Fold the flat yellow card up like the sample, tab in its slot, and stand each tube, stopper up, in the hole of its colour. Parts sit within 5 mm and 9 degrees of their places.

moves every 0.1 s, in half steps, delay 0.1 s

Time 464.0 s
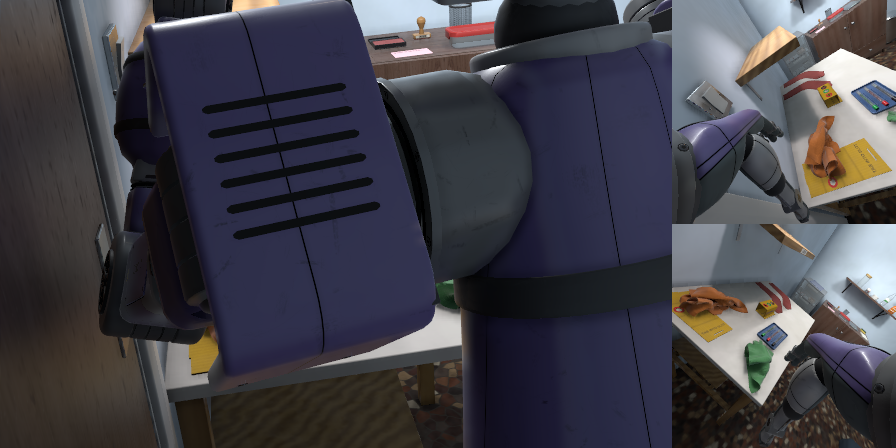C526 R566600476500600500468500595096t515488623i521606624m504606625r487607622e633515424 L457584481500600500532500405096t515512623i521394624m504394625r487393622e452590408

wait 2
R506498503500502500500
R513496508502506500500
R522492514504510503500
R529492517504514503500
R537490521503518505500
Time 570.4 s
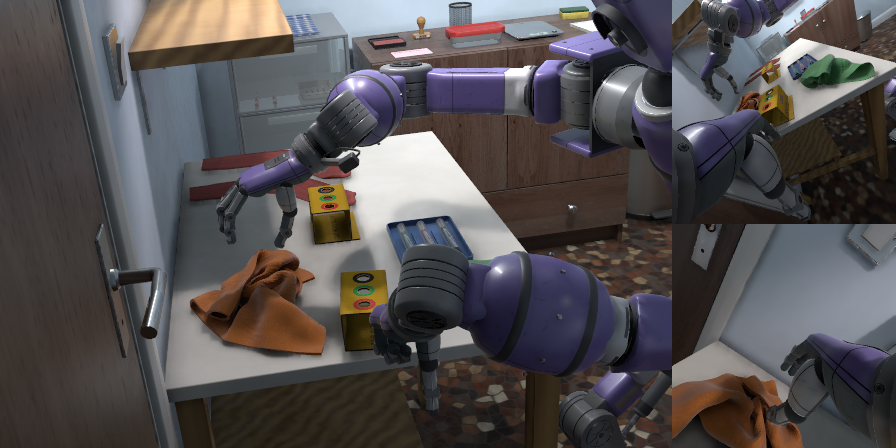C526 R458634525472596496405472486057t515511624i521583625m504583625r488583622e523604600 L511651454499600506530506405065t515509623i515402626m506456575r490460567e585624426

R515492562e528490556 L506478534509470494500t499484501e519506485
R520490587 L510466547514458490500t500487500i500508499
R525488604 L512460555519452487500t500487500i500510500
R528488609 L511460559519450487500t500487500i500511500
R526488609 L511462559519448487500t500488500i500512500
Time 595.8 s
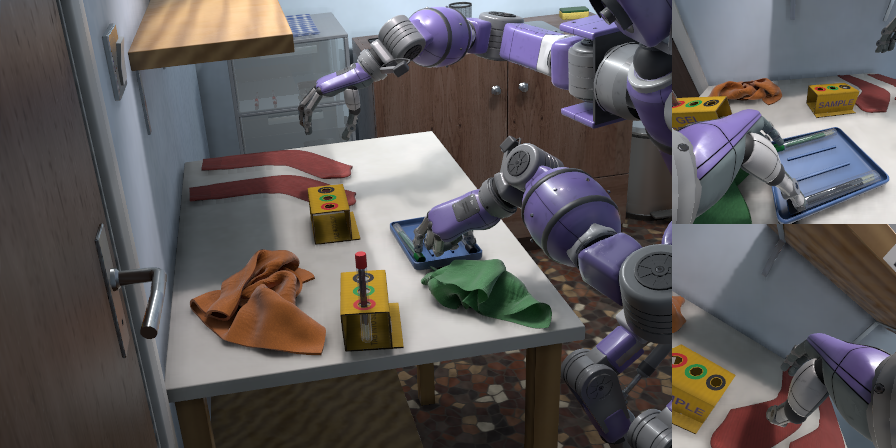C526 R485628622472596499404472496057t515511624i521583625m504583625r488583622e577602675 L532657552489584552598501519050t516498626i516412625m506457574r490460566e588634462

Lt499501499i499513500
Lt499502500i499501500
Lt499496500i499499500m500500499r500500499
Lt499487500i501506499m500500497r500499498
Lt499485500i501510499r500500497
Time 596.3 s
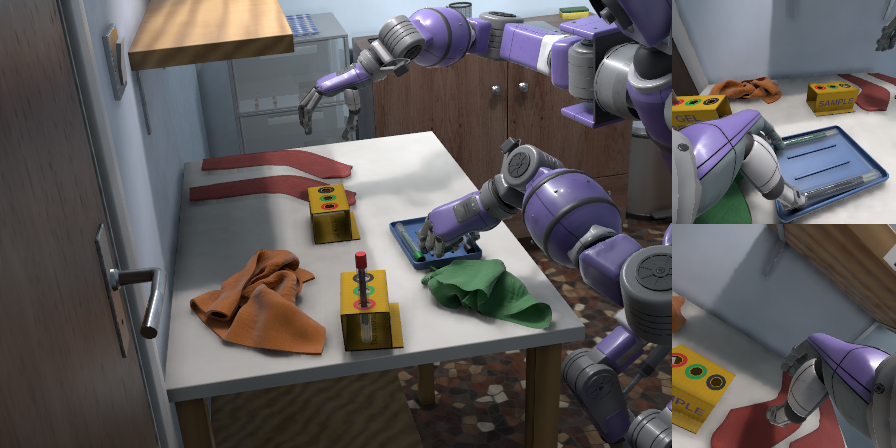C526 R485628622472596499404472496057t515511624i521583625m504583625r488583622e577602675 L533658552490585552598500519042t517496625i515422625m506457573r490460565e588635462

Lt498491500i500505500m500500497r500500497
Lm500500497r500500497
Li500499500r500499498
Lt498493499i500506499
Lt499491499i501508499m500500499r500499499
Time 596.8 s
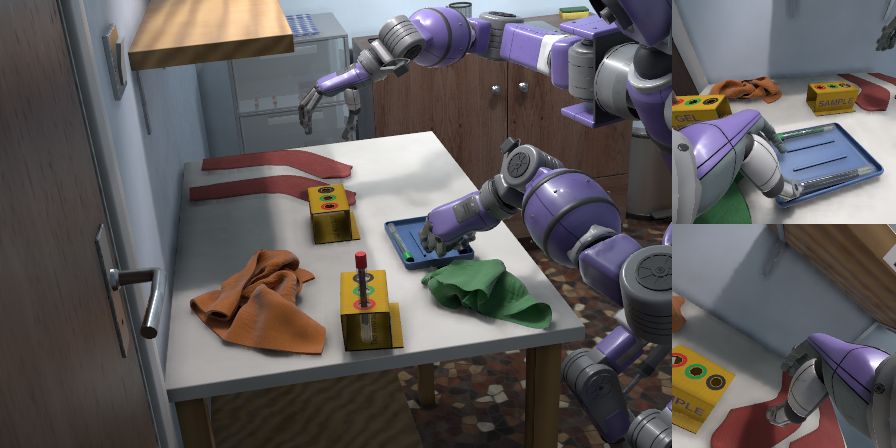C526 R485628623472596499404472496057t515511624i521583625m504583625r488583622e577602675 L532658552490585552598500519030t517487625i516428625m506457569r490459561e588635462

hold
Lt499492499m500499499r500500499
Lt498499500i499492501m500500502r500501505
hold
Lt497502501m500500502r500501505
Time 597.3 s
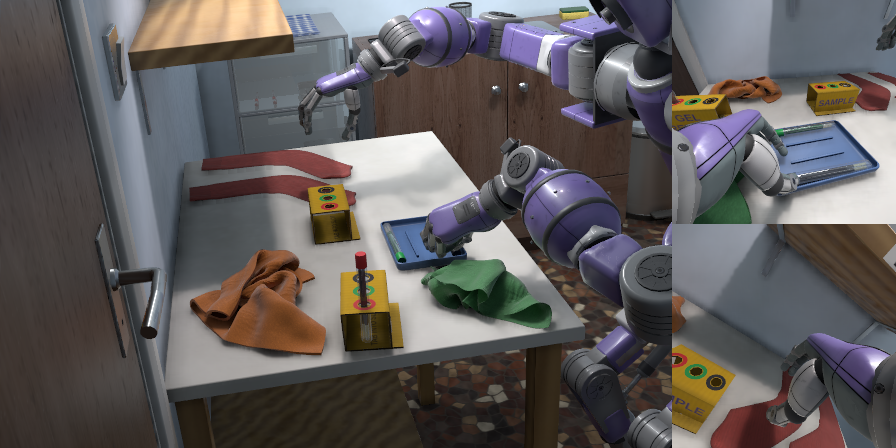C526 R485628622472596499404472496057t515511624i521583625m504583625r488583622e577602675 L532659552490585552598500519022t516479624i516429625m506457569r490460564e588635462

Lm500500505
Lt497501501
hold
hold
L498494500t499495500i500505500
L496488500500500502500i500510500
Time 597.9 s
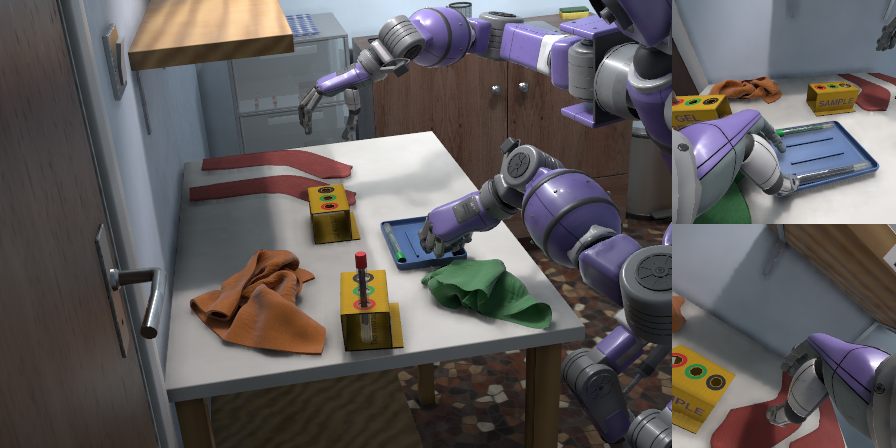C526 R485628622472596499404472496057t515511624i521583625m504583625r488583622e577602675 L532658552490585552598500519024t516480625i515426625m506457574r490460566e588634462

L484486499497502512500t500494499i500510500
L472490498496504520500t500494500i500504500
L462496497496506526500t500495500i500503500e504502496
L458500497496506530500e506506497
L456500496495504532500t500498499i500503499e508512501
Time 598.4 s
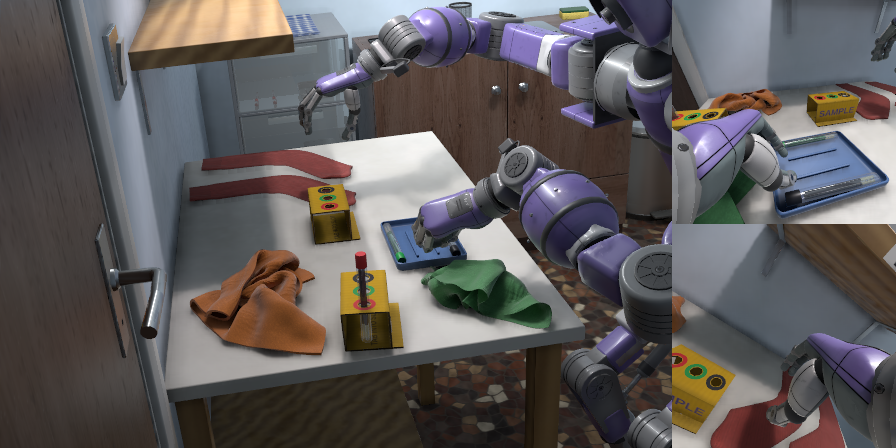C526 R485628622472596499404472496057t515511624i521583625m504583625r488583622e577602675 L525656551478584550598516516011t515472625i515435625m506457574r490460566e588635462

L458502497496504530500t501493498i501509498m500500498r500500499
L464504497496504526500t500497499i500502499m500499500r500499500
L470508498498504520500t501493499i501506499m500500498r500500499
L482516499499502512500t500490497i501508497m500500497r500500497
L494520500500500506500t501489497i502510497r500500497
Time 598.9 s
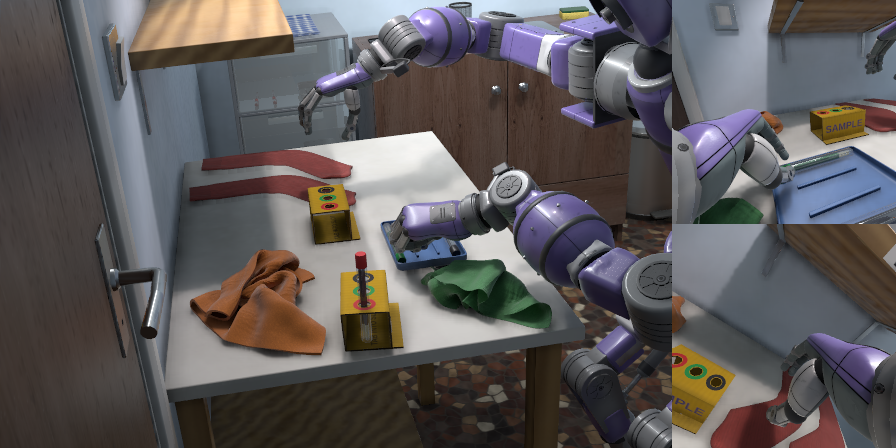C526 R485628622472596499404472496057t515511624i521583625m504583625r488583622e577601675 L515657551462578549592538511002t516465623i516442624m506456573r490460565e590639463

L500520500t499506502i499493502m500500502r500500501
L500516500t499510503m500500502r500500503
L500514498i498489503m500500502
Li498493502m500500501
Lt499505501i498492502
